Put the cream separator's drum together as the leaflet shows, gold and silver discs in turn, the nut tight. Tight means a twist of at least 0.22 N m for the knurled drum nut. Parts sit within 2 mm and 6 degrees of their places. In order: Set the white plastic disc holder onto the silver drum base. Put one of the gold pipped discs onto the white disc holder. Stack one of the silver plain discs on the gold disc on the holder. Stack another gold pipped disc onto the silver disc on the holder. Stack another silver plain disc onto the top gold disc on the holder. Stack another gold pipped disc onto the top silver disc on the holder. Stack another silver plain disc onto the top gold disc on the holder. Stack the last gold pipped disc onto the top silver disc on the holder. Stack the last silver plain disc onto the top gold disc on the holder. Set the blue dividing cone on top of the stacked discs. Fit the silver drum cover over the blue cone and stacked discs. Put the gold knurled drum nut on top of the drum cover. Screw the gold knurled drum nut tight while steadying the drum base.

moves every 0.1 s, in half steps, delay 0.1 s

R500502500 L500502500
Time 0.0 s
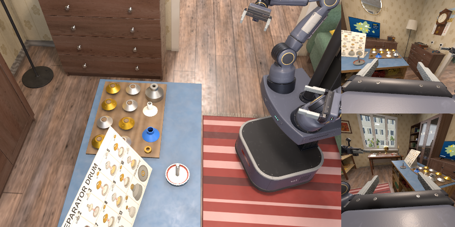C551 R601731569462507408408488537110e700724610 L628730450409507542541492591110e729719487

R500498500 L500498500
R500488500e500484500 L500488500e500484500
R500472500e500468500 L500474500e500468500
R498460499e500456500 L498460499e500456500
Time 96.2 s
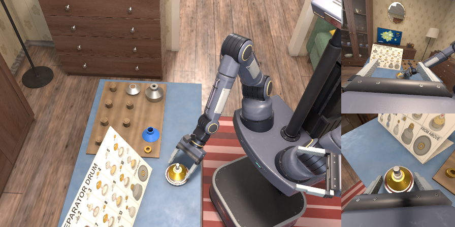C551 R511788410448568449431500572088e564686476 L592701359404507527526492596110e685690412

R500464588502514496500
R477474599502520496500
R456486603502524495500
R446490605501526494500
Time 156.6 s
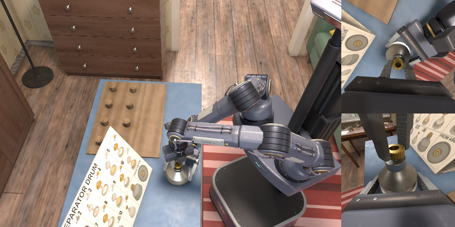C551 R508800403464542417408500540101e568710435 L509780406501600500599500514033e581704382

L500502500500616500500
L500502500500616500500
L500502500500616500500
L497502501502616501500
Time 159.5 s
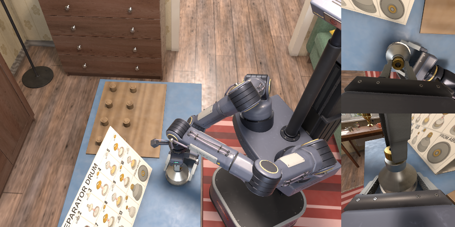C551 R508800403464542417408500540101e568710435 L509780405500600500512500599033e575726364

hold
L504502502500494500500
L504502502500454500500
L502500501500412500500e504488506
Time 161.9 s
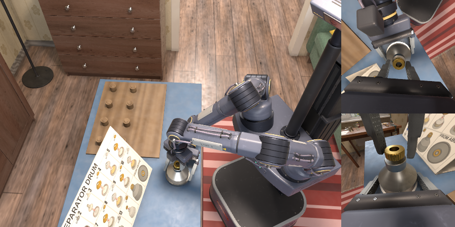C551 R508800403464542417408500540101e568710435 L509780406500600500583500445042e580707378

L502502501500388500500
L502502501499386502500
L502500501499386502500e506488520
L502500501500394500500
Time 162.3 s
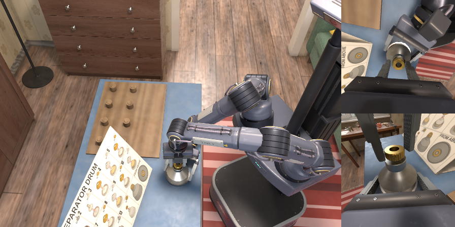C551 R508800403464542417408500540101e568710435 L509780406500600500597500523042e581704383

L502502501500432500500
L502500501500474500500
hold
L503502499499500502480
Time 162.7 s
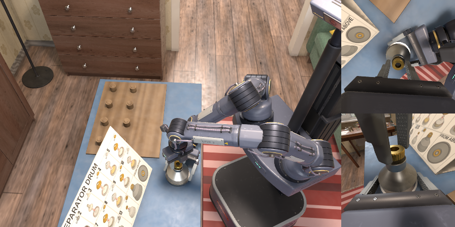C551 R508800403464542417408500540101e568710435 L508780406501600500586500552042e582704385

L502502501
hold
hold
L500500500500508500500
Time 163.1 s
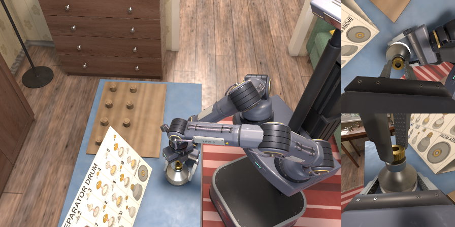C551 R508800403464542417408500540101e568710435 L509780406500600499586500551033e582703385

L500502500500546500500
L502502501500588500500
L500502500500612500500
L500502500500616500500e493516473
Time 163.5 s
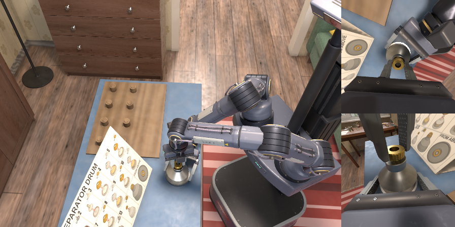C551 R508800403464542417408500540101e568710435 L509780406500600500600500493033e581705382

L500502500500616500500
L500502500500618500500
L498502499500618500500
L498502499500620500500
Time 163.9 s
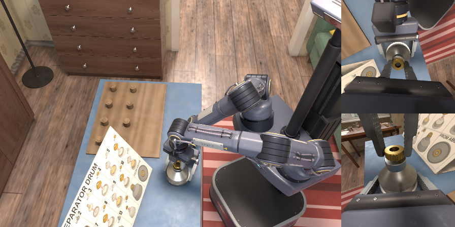C551 R508800403464542417408500540101e568710435 L509780406500600500569500428033e580708377

L497502501500616500500e492520479
L497502501499616502500
L497502501499614502500
L497502501499614502500
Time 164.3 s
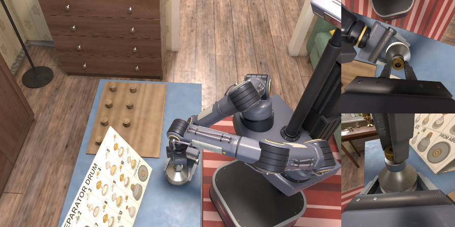C551 R508800403463542417408500540101e567710435 L509780405501600500484500401033e579711373

L497502503499616502500e491522485
L497502503499616502500
L498502504501616503500
L498502505501618503500
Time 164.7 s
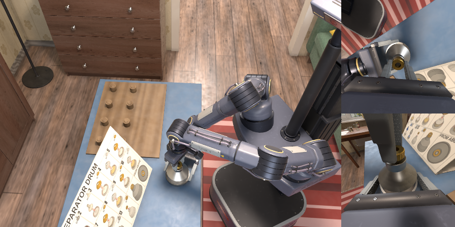C551 R508800403463542417408500540101e568710435 L509780405501600500423500436033e578715370

L498500505501620503500e492520488
L498500505502618501500
L499500506502616501500
L499500506502618501500
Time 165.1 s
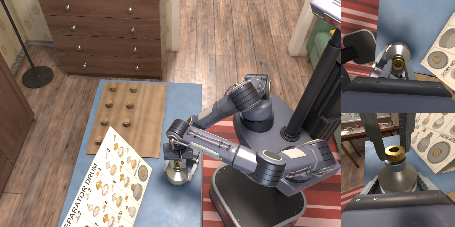C551 R508800403464542417408500540101e568710435 L509780405500600500403501525033e577719367

L500500504502618501500e492520490
L502500505502616501500
L502500505502616501500
L502500505500618500500e492520494
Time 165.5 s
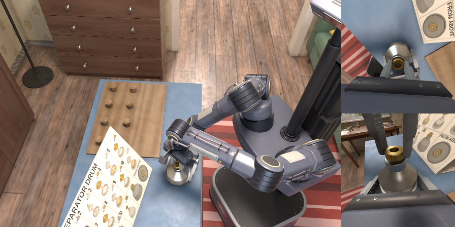C551 R508800403464542417408500540101e568710435 L508780405500600500444500583033e576723365

L502500505500616500500
L501500503502610501500
L501500503500572500500
L501500503500528500500
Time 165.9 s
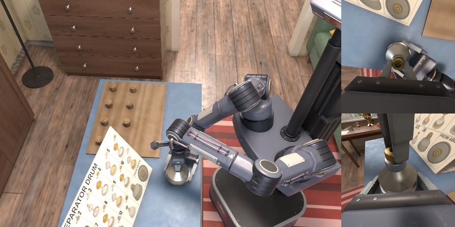C551 R508800403464542417408500540101e568710435 L508780406500600499512501599033e574726364

hold
hold
L502500501500500500510
L502500501500500500509
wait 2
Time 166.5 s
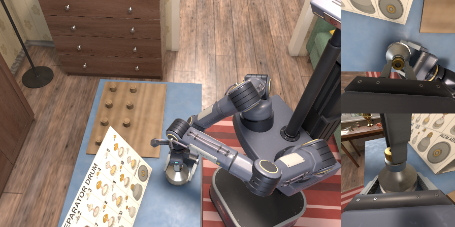C551 R508800403464542417408500540101e568710435 L508780406500600500514500599043e574726364

hold
hold
L502502501500492500500
L502502501500456500500
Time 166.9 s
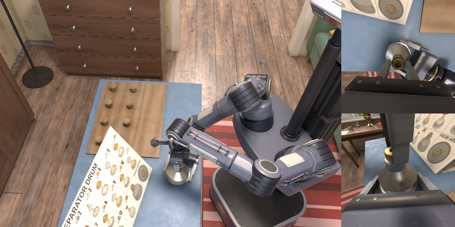C551 R508800403464542417408500540101e568710435 L508780406500600500512500599042e574726364

L502500501500418500500e505490504
L502500501499400502500
L502502501500394500500
L504502502500394500500
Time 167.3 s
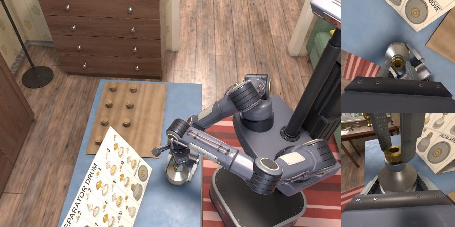C551 R508800403464542417408500540101e568710435 L508780406500600500449500586042e575723365

L502502501500392500500e506486507
L502500501500394500500
L502502501500394500500
L502500501499392502500
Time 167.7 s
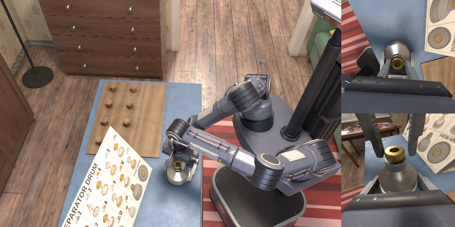C551 R508800403464542417408500540101e568710435 L508780406500600500404500527042e576720367

L503500499499392502500e507484510
L502500501500394500500
L503502499500396500500
L502500501500394500500
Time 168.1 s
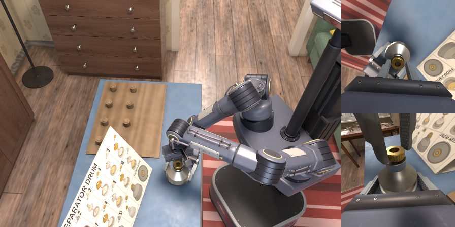C551 R508800403464542417408500540101e568710435 L508780406500600499417500444042e577716369

L504502502502394501500
L502502501502392501500e506484511
L502500501500394500500
L502500501500394500500
